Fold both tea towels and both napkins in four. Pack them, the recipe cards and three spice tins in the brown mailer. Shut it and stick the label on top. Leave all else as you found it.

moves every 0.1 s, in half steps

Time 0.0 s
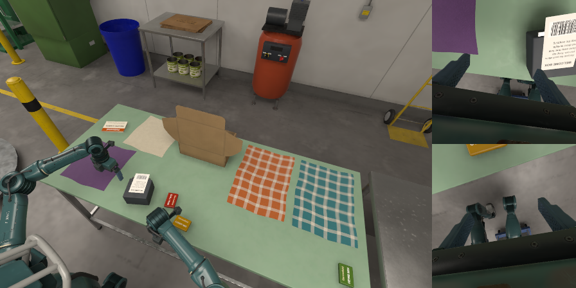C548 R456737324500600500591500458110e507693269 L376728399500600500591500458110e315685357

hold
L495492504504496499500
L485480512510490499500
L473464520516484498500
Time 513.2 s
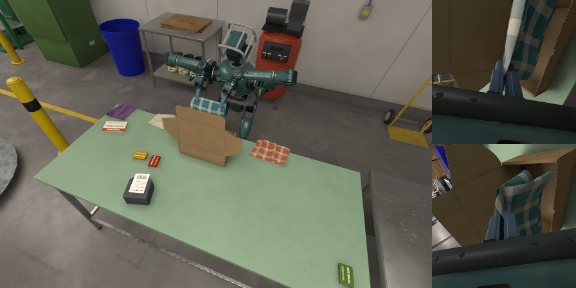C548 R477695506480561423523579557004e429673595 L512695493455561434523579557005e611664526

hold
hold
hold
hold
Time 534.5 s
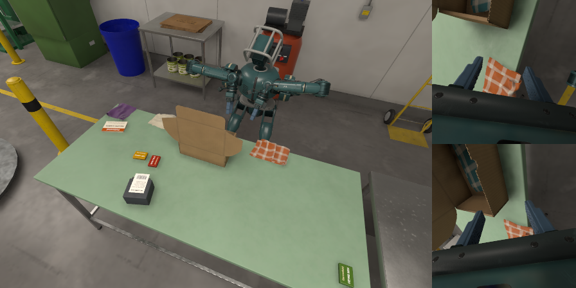C548 R529722512491585447530553580070e469679580 L565721499465584457530553580070e658671510

B496541501
B497541501
B497541500
B497540501
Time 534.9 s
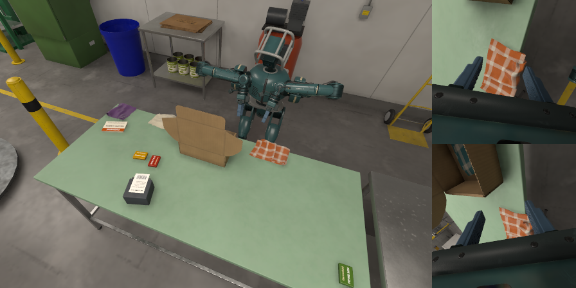C548 R546722507492585447530553580070e486679575 L582721494466584457529553580070e674671505

B497539501
B497538501
B497537500
B497535501
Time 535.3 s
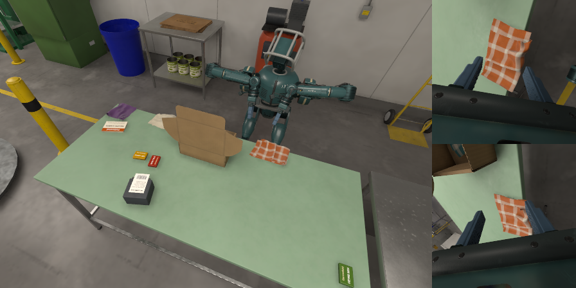C548 R561722503492585447529553580070e501679570 L597721489466584457529553580070e690671501

B497533501
B497531501
B498528500
B498525500
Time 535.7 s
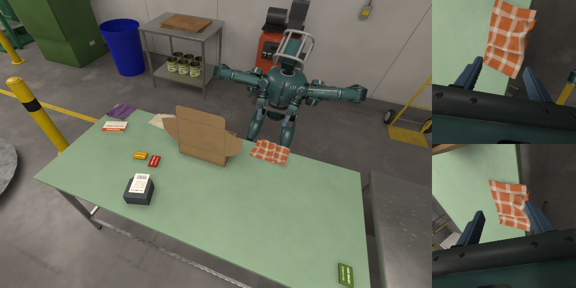C548 R574721499492585447529553580070e514679566 L610721486466584457529553580070e703671497

B498523500
B498520501
B499517501
B499513500
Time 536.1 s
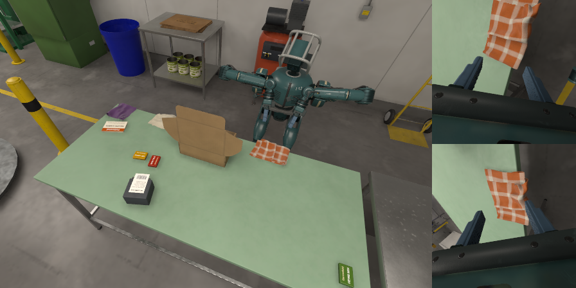C548 R583721497492585447529553580070e522679563 L618721483466584457529553580070e711671495

B499510500
B499507500
hold
hold
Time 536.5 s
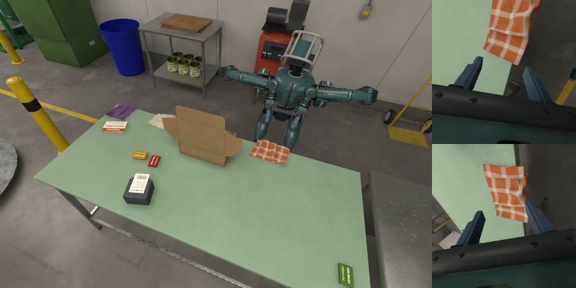C548 R586721496492585447529553580070e525679563 L621721483466584457529553580070e714671494

hold
R498518501496500501515 L496516501496500501514
R496536501491500503500 L494536502491500503500
R492558503485502505500 L492558501485502505500
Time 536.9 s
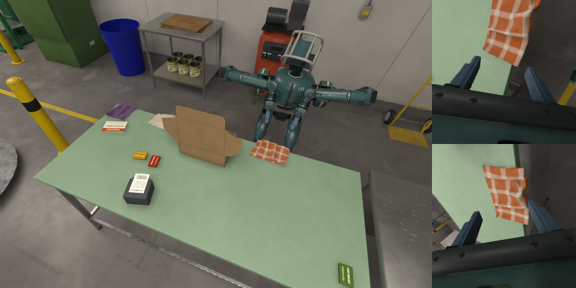C548 R585725496491583445529555578084e524681563 L621724483465582455528555578082e713671493

R490570501481502507500 L490568501481502507500
R494578500480502509500 L491576499480502509500
R495578498478502510500 L495576498478502510500
R495576493476500511500 L496576495476502511500e464532477
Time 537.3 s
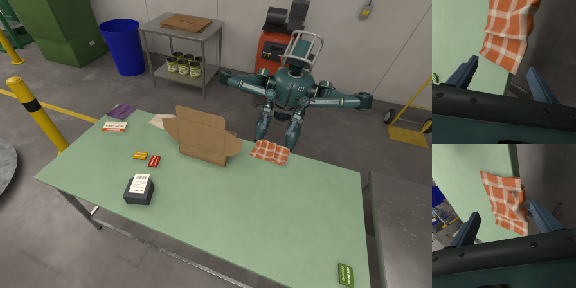C548 R584740496485573433526568569085e522688560 L619739482460572444526568569084e708677489

R495572491475500509500 L495570493476500511500e459538474
R497556492479500507500 L495554493482500509500
R500536494487500505500 L498536494487500505500
R499516496492498503500 L499516496492500503500
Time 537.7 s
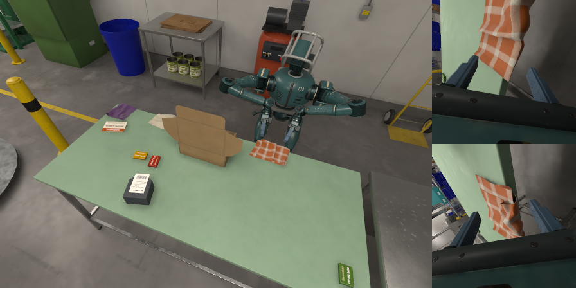C548 R583752494482562424522578558085e523697555 L618751481457562434522578559084e701685484

R497506499 L498506501
R500500500500500500500 L500500500
hold
hold
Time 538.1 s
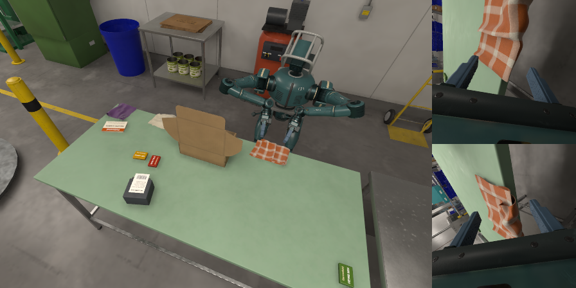C548 R583753494482561423522579558085e523697555 L618752481456561434522579558084e701685484

hold
R500500500
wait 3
R508506493500500500515e509496488 L505514490
R516512484 L510530480
R522520479 L510542469
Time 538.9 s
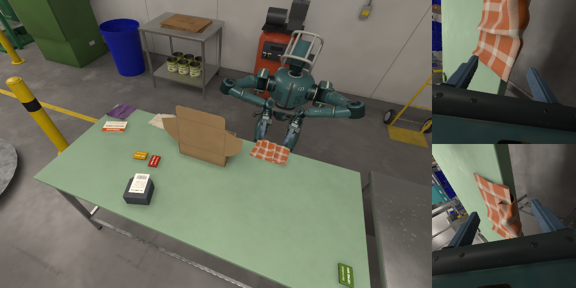C548 R585754493482561423522579558093e525697552 L619755479457561434522579558084e702688484

R522528484 L504540465
R512532487 L497532463
R502534487 L491520467e499508496
R495530485 L487506470
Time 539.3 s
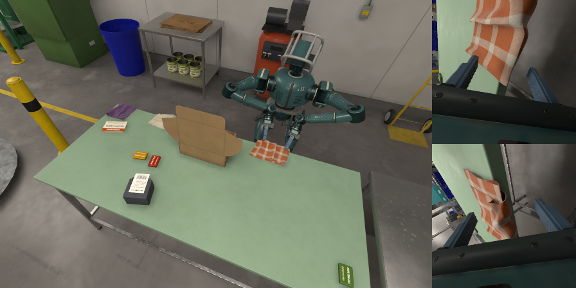C548 R588760490482561423522579558100e528701547 L619761472457561434522579558084e704692482

R492528484 L489498474500500500496
R491522480 L493492481
R490516478 L497486491500500500487
R490510478 L497482497
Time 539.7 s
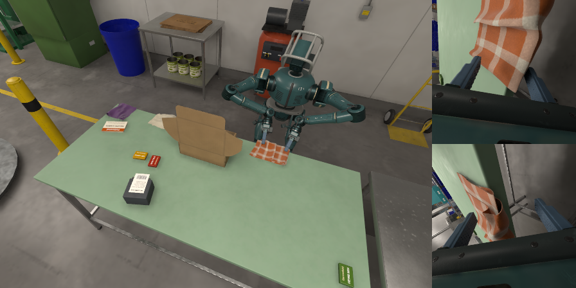C548 R586765486482561423522579558100e528704547 L618760468457561434522579558072e704691483

R492508477 L500482500500500500487
R493506479 L501484502
R493504481 L501488504500500500485
R495504487 L502494506
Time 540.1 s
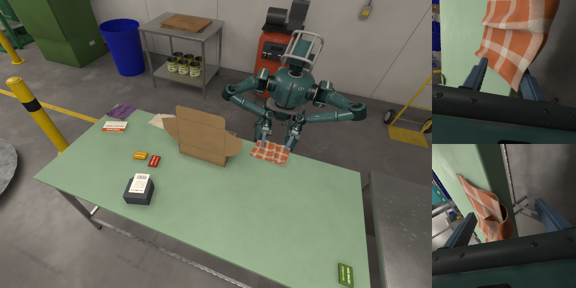C548 R584767481482561423522579558100e528705547 L618757468457561434522579558050e705689483

R497504491 L505498507500500500484
R498504494 L505504507
L503508508500500500485
L503510508
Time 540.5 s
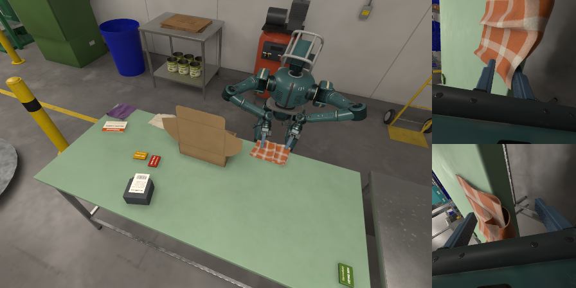C548 R584767480482561423522579558100e528705547 L618757469457561434522579558025e705689483

L503510508500500500485
L503512509
L503512509500500500486
L503510508
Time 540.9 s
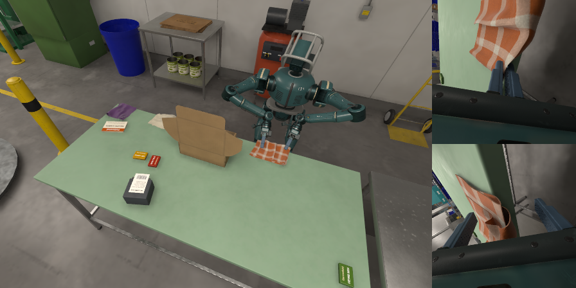C548 R584767480482561423522579558100e528705547 L619760471457561434522579558004e704691483

L502506506
L501506504
hold
hold
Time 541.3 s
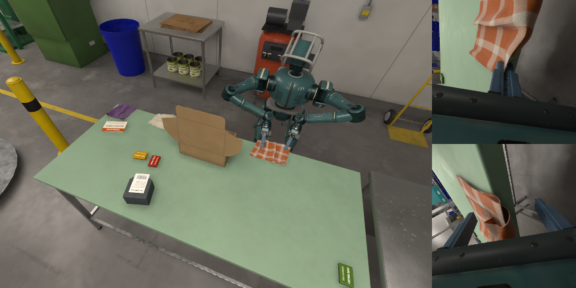C548 R584767480482561423522579558100e528705547 L619760472456560433522579557004e704692482

R500504500
R500508500
R500512500
R500512500e503502497
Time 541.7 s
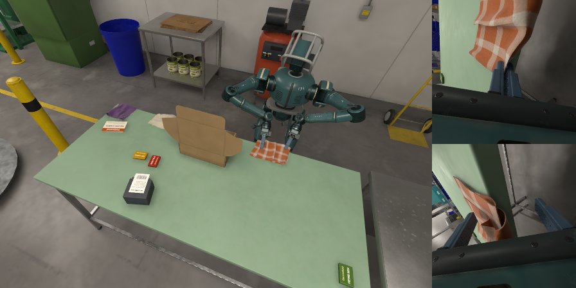C548 R584769480482561423522579558100e528706546 L619760472456560433522579557004e704692482

R500512500e505500496 Le498496501
R499510498
R499510498
R500512500
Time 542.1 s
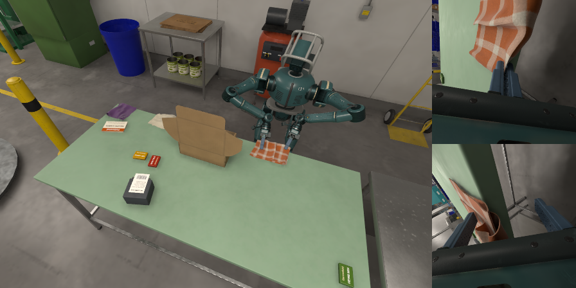C548 R584771480482561423522579557100e528707546 L619760472456560433522579557004e704691483

R503510501
R500500500 L500500500500500500500
hold
hold
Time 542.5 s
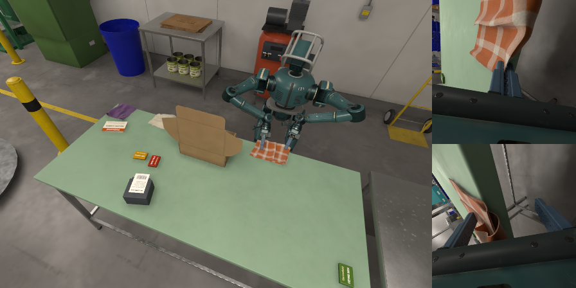C548 R584771480482561423522579557100e528707546 L619760472456560433522579557004e704691483

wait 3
R499502503
R497502503
R493502505
R489502504
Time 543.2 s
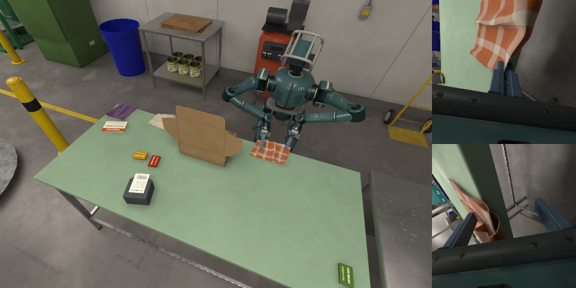C548 R583771480482561423522579557100e528707546 L619760472456560433522579557004e704691483

R487502505
R485500505
R485500505
R485502505
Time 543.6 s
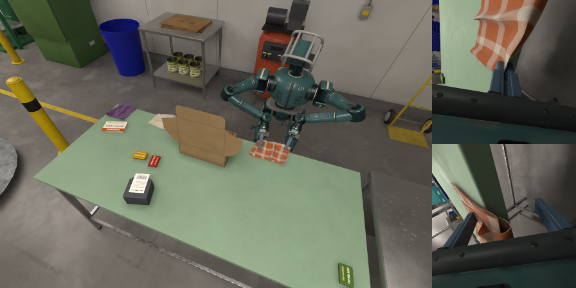C548 R580771481482561423521579557100e526707549 L619760472456560433522579557004e704691483

R487502505
R487502505
R487502505
R487502505
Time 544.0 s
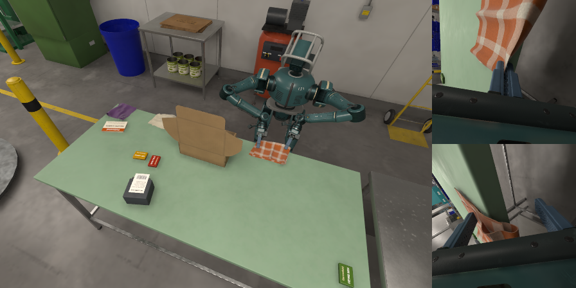C548 R578771482482561423521579557100e524707552 L619760472456560433522579557004e704691483

R491502503
R492502503
R494502502
hold
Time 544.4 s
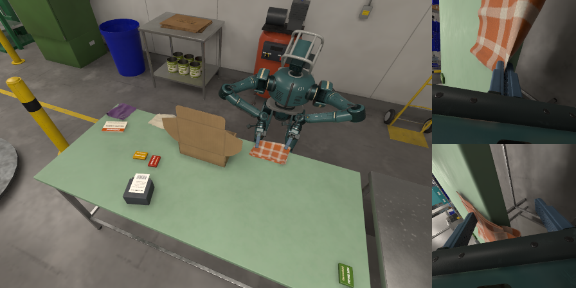C548 R576771483482561423521579557100e522707553 L619760472456560433522579557004e704691483

hold
hold
R500492500
R502482499502502499497
R507470495
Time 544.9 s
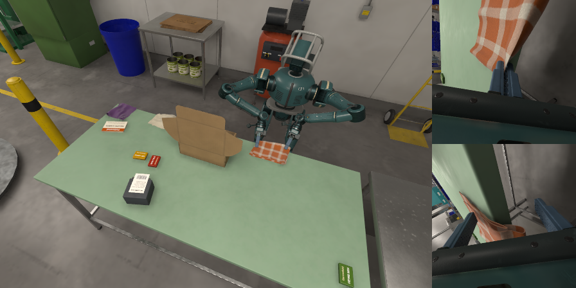C548 R576769483482561423522579558099e522706553 L619760472456560433522579557004e704691483

R512462492500500500489
R514462491e508470493
R513464493500500500487
R509470497
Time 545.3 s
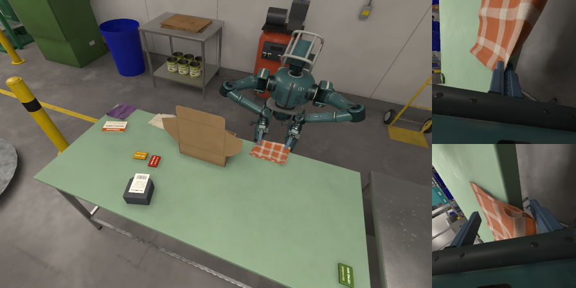C548 R578762482482561423522579558080e524700552 L619760472456560433522579557004e704691483

R504476501500500500485
R501482502
R501486504500500500485
R501490504
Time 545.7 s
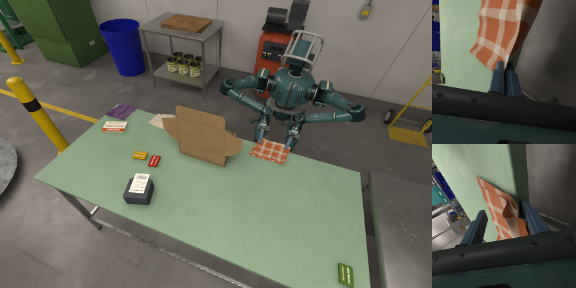C548 R579758482482561423522579558056e524698553 L619760472456560433522579557004e704691483

R502494506500500500484
R502500506
R503504508500500500485
R503508508
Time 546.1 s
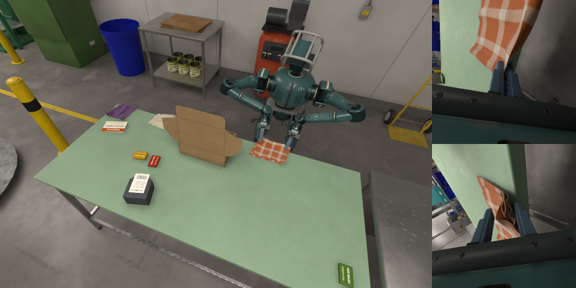C548 R580757483482561423522579558032e524698553 L619760472456560433522579557004e704691483

R503508508500500500486
R503510508
R503510509500500500490
R503510508
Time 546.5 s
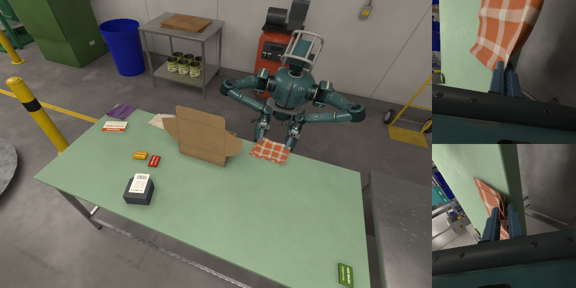C548 R580759485482561423522579558012e524699553 L619760472456560433522579557004e704691483

R504508505500500500494
R503508503500500500494
R501506504
hold
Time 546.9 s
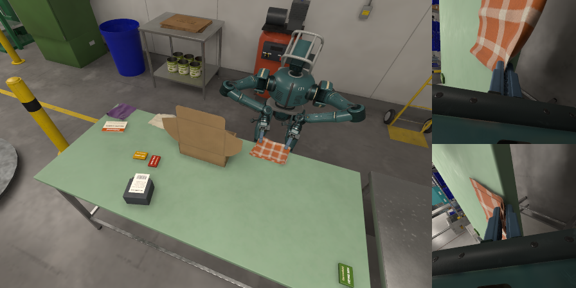C548 R581760486482561423522579558008e524700552 L619760472456560433522579557004e704691483

hold
hold
R500490500 L500490500
R500478500 L500478500
R499464498 L497464499
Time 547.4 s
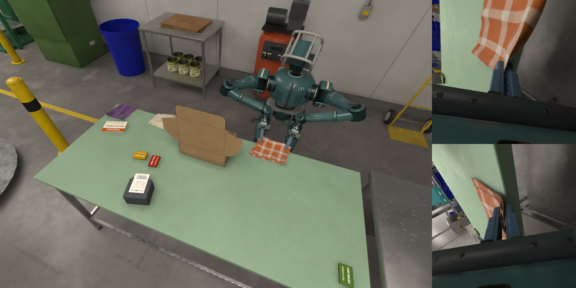C548 R581759486482561423522579558008e524699553 L619758472456560433522579557004e704690483

R499456498e500468511 L497456497
R499452496 L495450493
R500452494 L497450492
R497452492 L497452491
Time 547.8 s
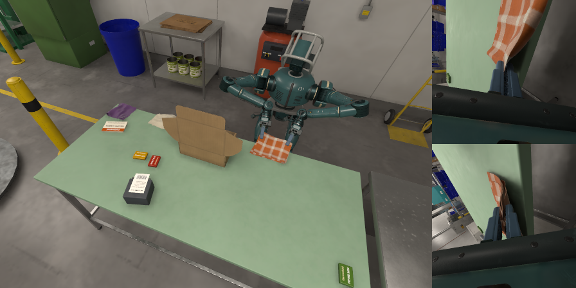C548 R580749485482561423522579558008e524693555 L618748471456560433522579557004e707684485

R496452489 L496452489e510468516
R495452485 L495452485
R494456483 L493454486
R495464487 L495466487
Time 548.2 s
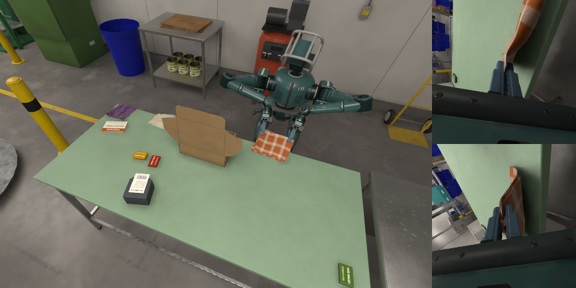C548 R579739483482562423522579558008e524688558 L617738468456560433522579557004e709678488

R497476491 L497476491
R498488494
L499496498
hold
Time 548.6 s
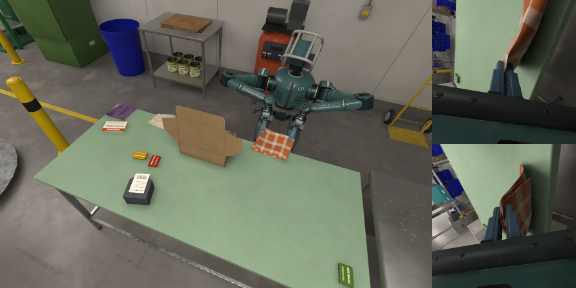C548 R579736481482562423522579558008e524687558 L617735467456560433521579557004e710677489

hold
hold
hold
hold
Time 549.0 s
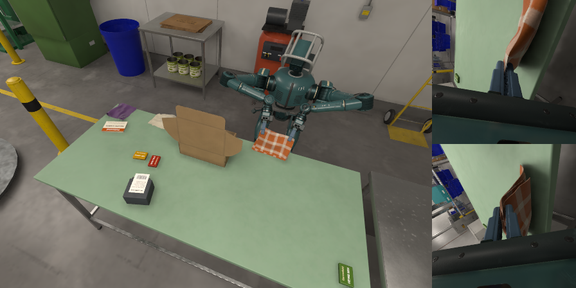C548 R579736481482561423522579558008e524687558 L617735467456560433521579557004e710677489

R500482500 L499482498
R499462498e502476512 L499462496
R498438494498500501500e504468518 L498440494497500499500
R497426492e505466520 L498430494
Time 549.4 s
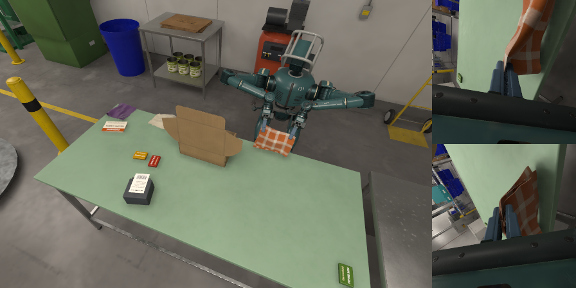C548 R579729481482561423522579557008e524683560 L617728466456560433522579557004e712674491

R497420492498500501500e506468517 L497422492498500501500
R498418494496500501500e506468517 L497420492
R498418494e508470516 L497420492498500501500
R497418492498500501500e510468516 L495420493
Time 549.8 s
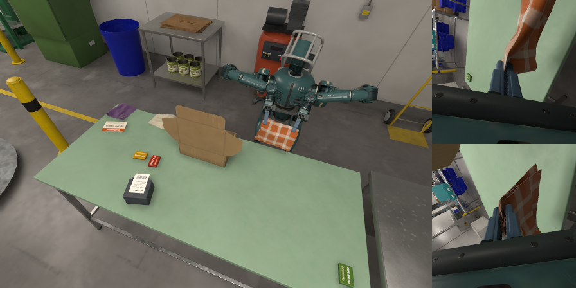C548 R578712479481560422521580556008e525677564 L616712465456559433522580556004e714668496

R497418492498500501500 L495420493496500501500
R497422492496500501500 L497424492e503474520
R498440494 L498442494
R499458496 L499458496
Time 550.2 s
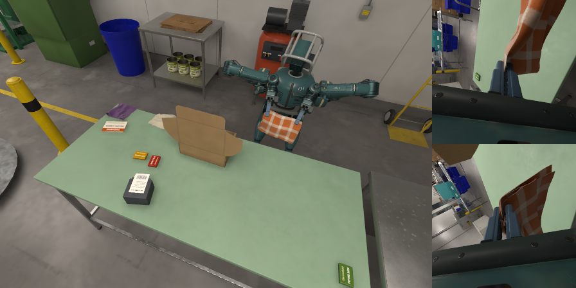C548 R578697478481559421521581555008e527671566 L616697463455558432521581555004e715663500

R499480498 L499480498
hold
hold
R500500500
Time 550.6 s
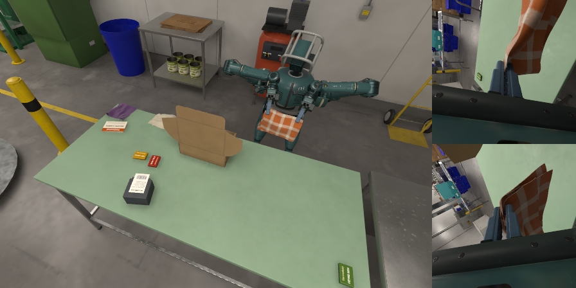C548 R577694478481559421521581555008e528671566 L616694463456558432521581555004e715662501

hold
hold
hold
B500499500
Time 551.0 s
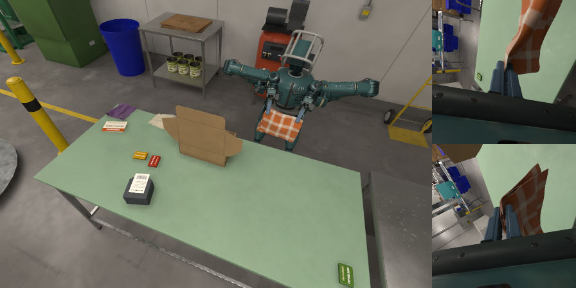C548 R577694478481559421521581555008e528671566 L616694463455558432521581555004e715662500

B500497500
R500500500 B501494500
B502490500
B502486500
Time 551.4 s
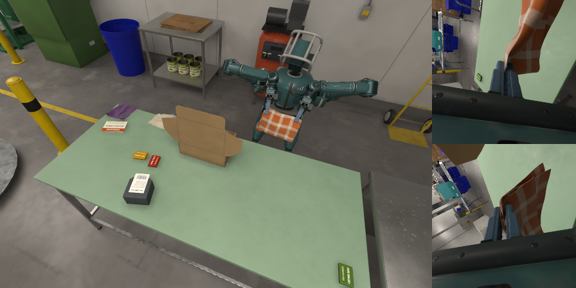C548 R575694478481559421521581555008e526671566 L613694464455558432521581555004e713662501

B503482500
B503479500
B504477500
B504474499
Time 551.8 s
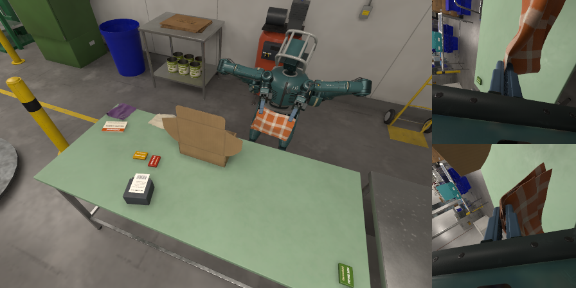C548 R567694480481559421521581555008e518671568 L605694465455558432521581555004e705662503

B505471499
B505468500
B505466500
B505464500
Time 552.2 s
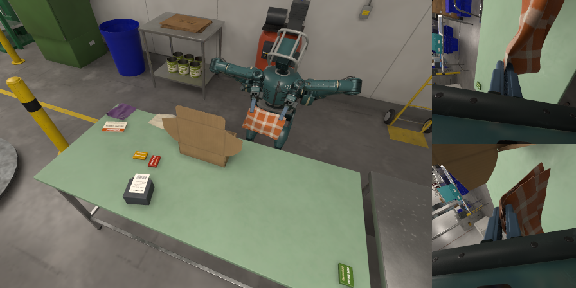C548 R554694483481559421521581555008e505671571 L592694468455558432521581555004e692662505

B506463500
B506462500
B506460499
B506459499
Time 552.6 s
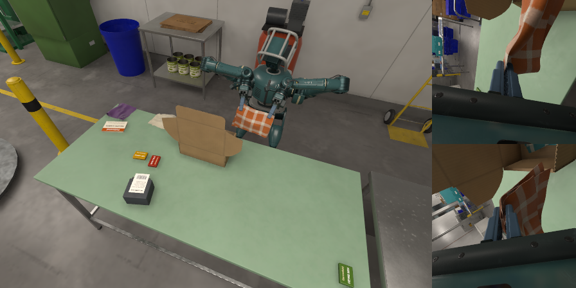C548 R539694486481559421521581555008e489671575 L577694471455558432521581555004e676662509

B506459500
B506459500
B506459500
B506460499
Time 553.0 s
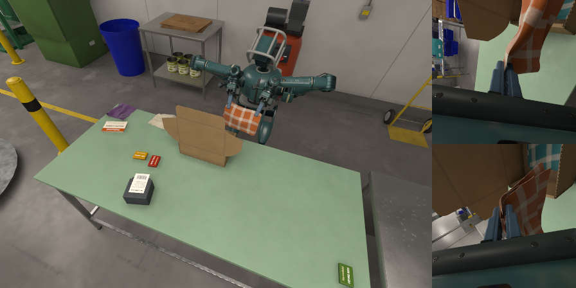C548 R521694490481559421521581555008e472671578 L559694475455558432521581555004e659662512

B507460500
B506462500
B506463500
B505465499
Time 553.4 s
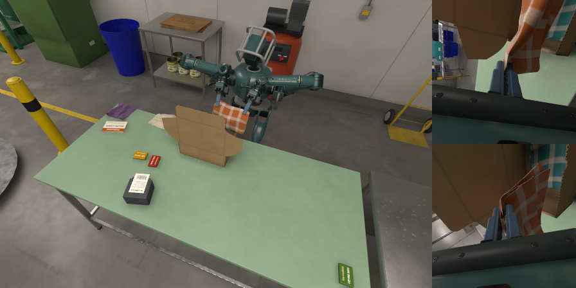C548 R505694493481559421521581555008e456671582 L543694479455558432521581555004e643662516

B505467499
B505469500
B505472500
B504475500
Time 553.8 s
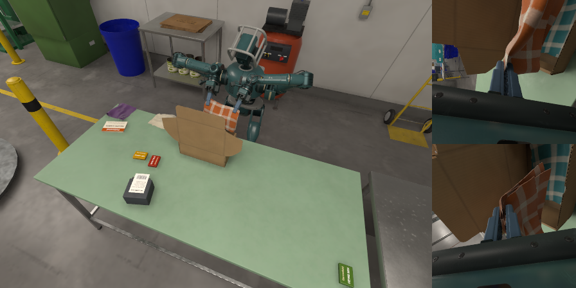C548 R492694496481559421521581555008e443671585 L530694482455558432521581555004e630662518

B503477500
B503480500
B502484500
B502488500
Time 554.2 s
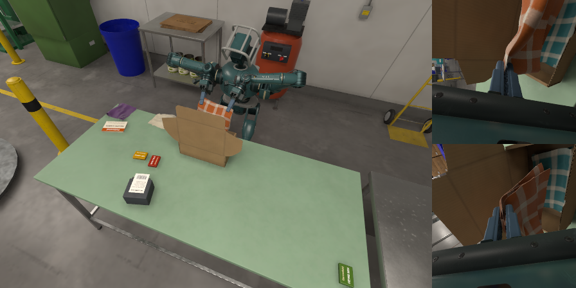C548 R484694498481559421521581555008e435671587 L522694483455558432521581555004e622662520

B501491500
B501494500
hold
hold
